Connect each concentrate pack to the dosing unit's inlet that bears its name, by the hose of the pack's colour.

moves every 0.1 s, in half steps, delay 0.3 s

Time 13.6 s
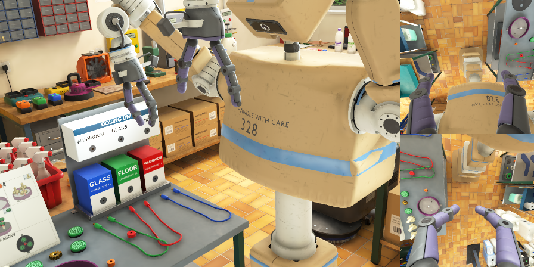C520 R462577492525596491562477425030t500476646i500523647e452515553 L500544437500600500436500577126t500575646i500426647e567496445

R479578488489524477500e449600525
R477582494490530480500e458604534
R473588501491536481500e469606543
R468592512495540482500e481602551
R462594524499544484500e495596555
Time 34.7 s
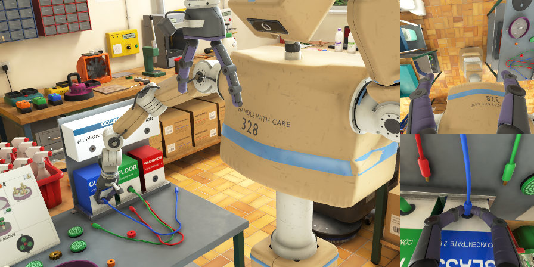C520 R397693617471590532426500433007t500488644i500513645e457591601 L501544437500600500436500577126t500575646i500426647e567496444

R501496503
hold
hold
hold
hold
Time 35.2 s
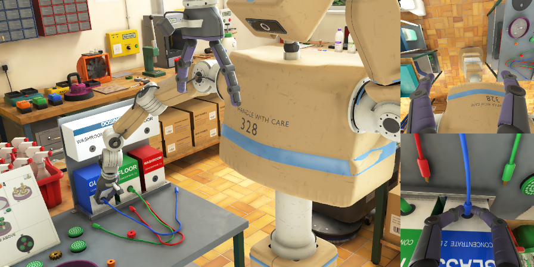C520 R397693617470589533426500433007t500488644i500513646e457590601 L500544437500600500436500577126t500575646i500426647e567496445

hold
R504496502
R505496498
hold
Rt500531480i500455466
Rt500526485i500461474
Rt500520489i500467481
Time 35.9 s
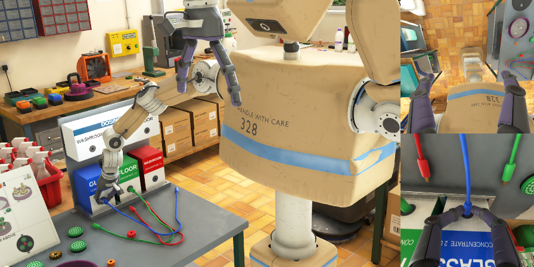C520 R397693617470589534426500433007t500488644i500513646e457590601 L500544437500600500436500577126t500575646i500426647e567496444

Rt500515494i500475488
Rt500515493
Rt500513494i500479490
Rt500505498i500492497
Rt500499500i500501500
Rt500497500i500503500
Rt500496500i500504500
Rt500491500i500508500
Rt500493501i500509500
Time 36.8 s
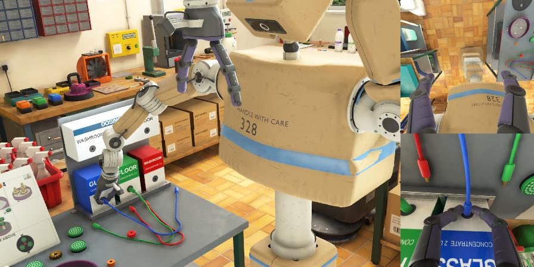C520 R397693617470589534426500433013t500485645i500515646e457589602 L500544437500600500436500577126t500575646i500426647e567496444

Ri500505500
hold
Rt500499500
R504494500
R505482498
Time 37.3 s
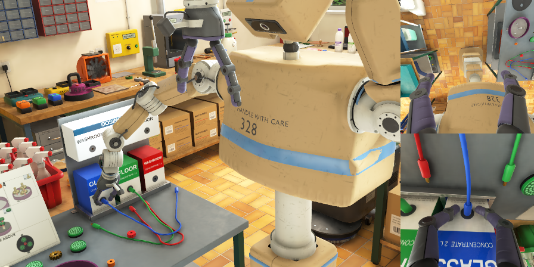C520 R397693617470589534426500433029t500477646i500523646e457590602 L500544437500600500436500577126t500575646i500426647e567496444

R507468494
R514452489
R527444488500502500500
R555462505500508500500
R583486525502516501500
R598494530502520501500
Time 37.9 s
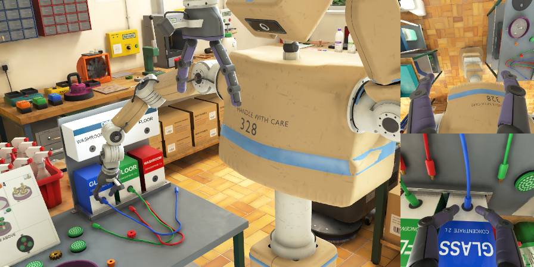C520 R400684615470589534425500434030t500477646i500523646e457580606 L500544437500600500436500577126t500575646i500426647e567496444

R605494531502520501500
R603498525502520501500
R598510521502520501500
R584534519502518501500
R561552515502516501500
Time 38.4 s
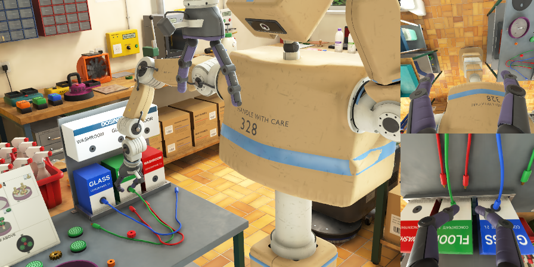C520 R423682621474588540416500446030t500477646i500523646e458569609 L500544437500600500436500577126t500575646i500426647e567496444

R537548510500512500500
R519534507
R508514502
hold
R503496499
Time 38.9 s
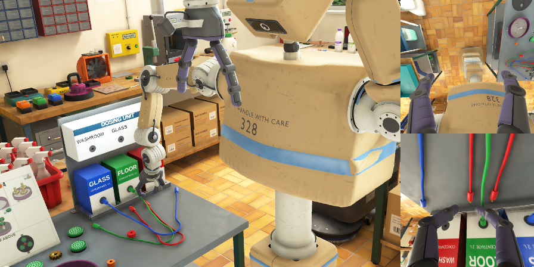C520 R440694626480588544409500458030t500477646i500523646e461577610 L500544437500600500436500577126t500575646i500426647e567496444

hold
hold
R501506507500494500500t500503500i500496500
R500516513500490500500t500509497i500487496
R490524517t500503500i500497500
R479528517501498503500t500512496i500483494
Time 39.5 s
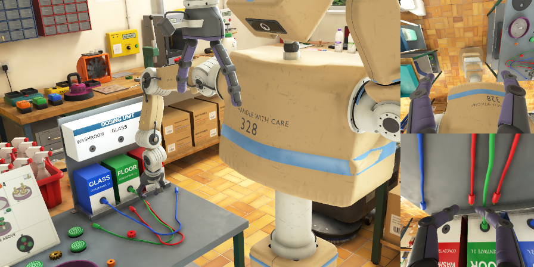C520 R440694626480588544409500458030t500477646i500523646e461577610 L500544437500600500436500577126t500575646i500426647e567496444

R481528509t500497501i500504502
R488526501t500497501i500506502
R496520498i500512505
R502516496t500502501i500501502
R503512497i500497501
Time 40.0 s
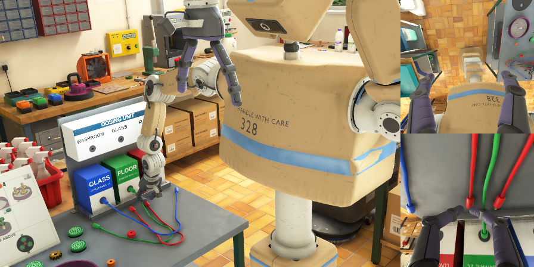C520 R436702630477587543411500454011t500484644i500512644e464586609 L500544437500600500436500577126t500575646i500426647e567496444

R503510497i500495500
Rt500504500i500495500
R503506499i500495500
Rt500506498i500491496
Rt500521490i500470483
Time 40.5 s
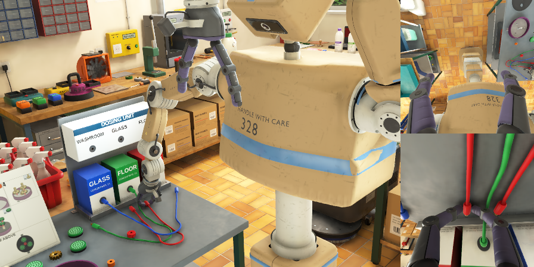C520 R435706629477587543411499454014t500483646i500515647e465589609 L500544437500600500436500577126t500575646i500426647e567496444

Rt500533481i500455467
R503506497498500499500t500536477i500452461
R503504497i500453462
R503502497
R504490495
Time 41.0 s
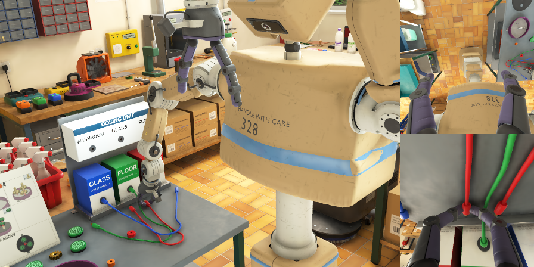C520 R435706630477587543411500454008t500486645i500510645e465589608 L500544437500600500436500577126t500575646i500426647e567497444

R509476495500498500500
R522458515500494500500
R536448536500488500500
R550448558498482499500
R560456570498478499500
R561468568498476499500t500531481i500457468
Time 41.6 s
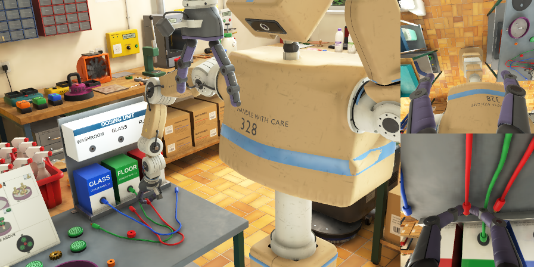C520 R437701630476587542412500452007t500486645i500510645e463584610 L500544437500600500436500577126t500575646i500426647e567496444

R552484555498482499500
R524492540500490500500t500526486i500463476
R501496527t500520490i500470483
R494496513t500516493i500476488
hold
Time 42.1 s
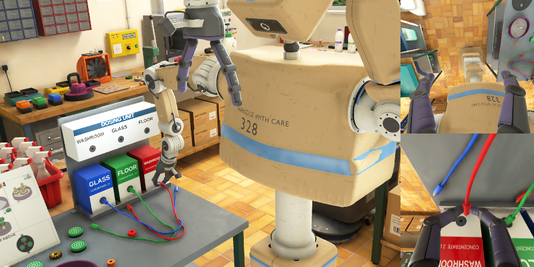C520 R452692648470588536423500436008t500486645i500511645e464574613 L500544437500600500436500577126t500575646i500426647e567496444

hold
hold
hold
R497496505500498500500
R492496512
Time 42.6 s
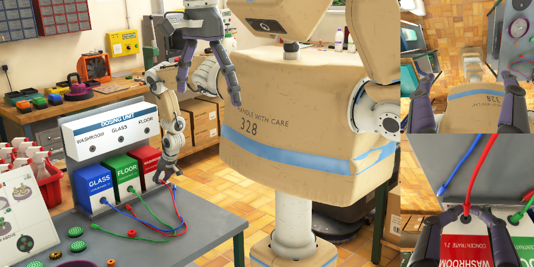C520 R450692650469588536424500435009t500486645i500511646e465575613 L500544437500600500436500577126t500575646i500426647e567496444

R491496516500498500500
R491496516500498500500
R491496514
R492496512
R492496512
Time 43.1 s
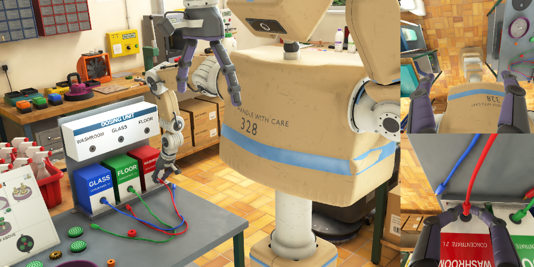C520 R448692653469588535425500434009t500486645i500511646e465575614 L500544437500600500436500577126t500575646i500426647e567496444

R491496514
R489494515t500521490i500470483
R488496516t500524487i500465478
R490496513t500528485i500461474
Rt500530482i500458469
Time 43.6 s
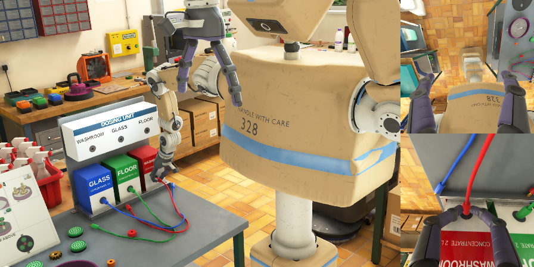C520 R446692656470589535425500434008t500486645i500511646e465576614 L500544437500600500436500577126t500575646i500426647e567496444

Rt500533479i500454464
Rt500534478i500453461
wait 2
R490496511
R486496516
R484496519
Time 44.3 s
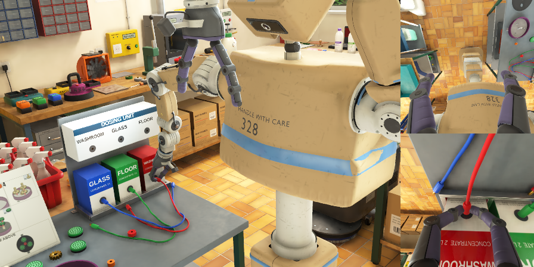C520 R445692657470589535425500434007t500487645i500511645e466576614 L500544437500600500436500577126t500575646i500426647e567497444

R481494522
hold
hold
R492494507
R497496503
